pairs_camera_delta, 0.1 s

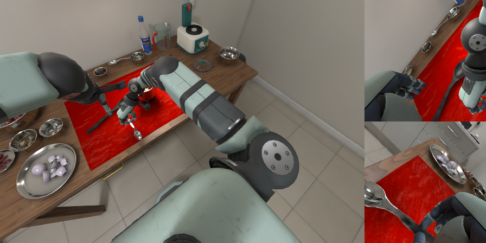R -264 7 692, 3 59 80, -84 45 -31, 2, tips 14 27 91, 16 45 91, 5 38 53, -9 37 47. L -269 -60 477, 0 51 86, 60 69 -40, 81, tips 13 10 103, 18 -89 104, 3 -89 105, -11 -90 102. Camera 642, 0 -50 -86

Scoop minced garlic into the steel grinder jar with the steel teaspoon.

R: position x=+1 y=-19 z=-28 rotation rx=-5.1 ry=+4.2 rz=-1.9 grip=-2 thumb thumb_x=+1 thumb_y=+6 thumb_z=-2 index index_x=+1 index_y=-4 index_z=-2 middle middle_x=+0 middle_y=+0 middle_z=+1 ring ring_x=+0 ring_y=+0 ring_z=+0 | L: position x=+0 y=+0 z=+0 rotation rx=+0.1 ry=+0.0 rz=+0.0
